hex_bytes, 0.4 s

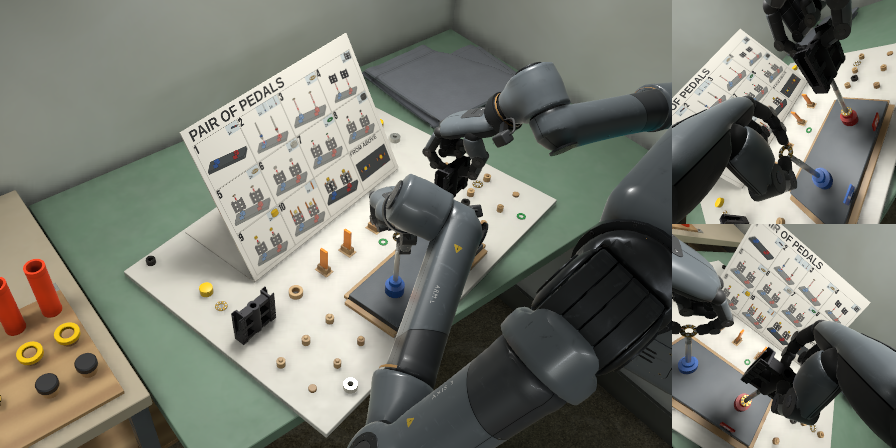R 200 834 962, -4 100 -6, -80 0 60, 7, tips 17 29 107, 25 60 109, 6 45 63, -13 42 57. L 104 880 854, 1 100 8, 25 8 -97, 7, tips 17 -29 107, 25 -61 109, 6 -44 68, -13 -41 60. Base. Camera 1045, 0 71 71, 100 0 0

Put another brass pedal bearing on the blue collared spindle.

800800800800800800FFF8097F08048008008008008008007FE8117EF7EB8128437E37F8800F5B800800800800800800800800800800800800800800800
